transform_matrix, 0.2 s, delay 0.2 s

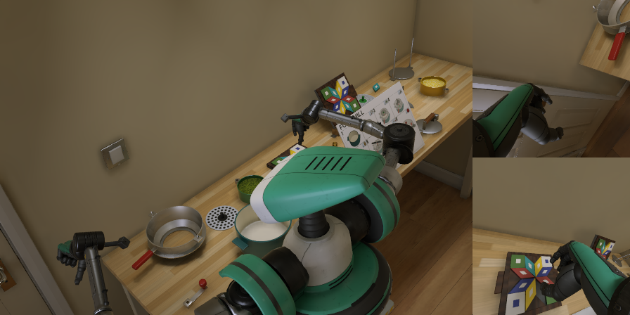R 582 -504 165, 9 4 -100, 87 -48 6, 28, tips 15 17 124, 15 77 125, 6 43 74, -10 40 66, -21 39 59. L 538 468 247, 12 44 -89, -97 25 0, 36, tips 15 -12 124, 15 -81 126, 6 -44 74, -10 -40 66, -21 -39 60. Base. Camera -488 584 1245, 65 -47 -60, -65 -75 -12
right matrix: 0.479 0.873 0.092 0.582 0.875 -0.483 0.037 -0.504 0.077 0.063 -0.995 0.165; gripper: 0.028; thumb: 0.015 0.017 0.124; index: 0.015 0.077 0.125; middle: 0.006 0.043 0.074; ring: -0.010 0.040 0.066; little: -0.021 0.039 0.059
left matrix: -0.226 -0.967 0.117 0.538 -0.862 0.254 0.438 0.468 -0.454 -0.002 -0.891 0.247; gripper: 0.036; thumb: 0.015 -0.012 0.124; index: 0.015 -0.081 0.126; middle: 0.006 -0.044 0.074; ring: -0.010 -0.040 0.066; little: -0.021 -0.039 0.060
base: 0.000 0.000 0.000

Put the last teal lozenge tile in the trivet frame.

right matrix: 0.351 0.935 -0.044 0.540 0.922 -0.354 -0.157 -0.528 -0.163 0.014 -0.987 0.208; gripper: 0.029; middle: 0.006 0.043 0.075; ring: -0.010 0.040 0.065; little: -0.021 0.039 0.060
left thumb: 0.015 -0.011 0.124; little: -0.021 -0.039 0.059
